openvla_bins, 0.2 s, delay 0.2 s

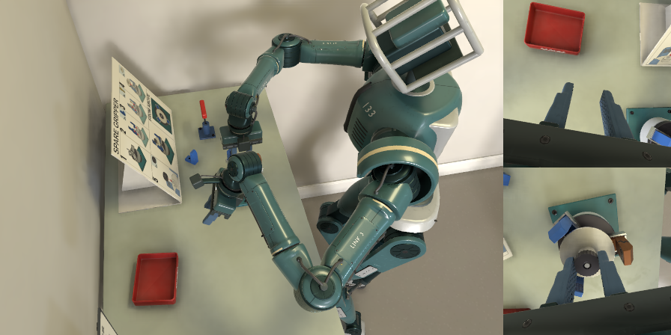R -29 -29 1320, 0 63 77, 97 -18 14, 29. L -108 114 1141, -44 56 70, 2 -77 63, 36. Base. Camera 2006, -1 -64 -77

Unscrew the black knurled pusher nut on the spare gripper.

128 128 128 129 74 62 39 128 128 128 128 128 128 84 128 128 128
